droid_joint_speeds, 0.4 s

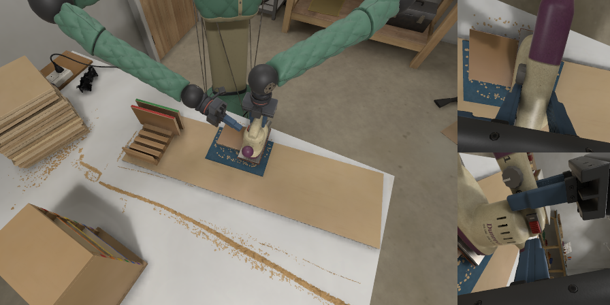R joints 97 40 -128 111 -51 -27 -129, 809 -22 972, 61 77 -22, 14 17 98, 0. L joints 92 31 -102 99 -92 79 -137, 784 54 960, 1 1 -100, 43 90 1, 34. Torso joints 717. Base. Camera 1306 -76 1669, -49 1 -87, 8 100 -3

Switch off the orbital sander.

[0.00, 0.05, 0.00, 0.03, -0.03, 0.01, 0.00, 1.00, 0.00, -0.02, 0.00, 0.01, 0.00, 0.00, 0.03, 0.78, 0.000, 0.000, 0.000, 0.000]
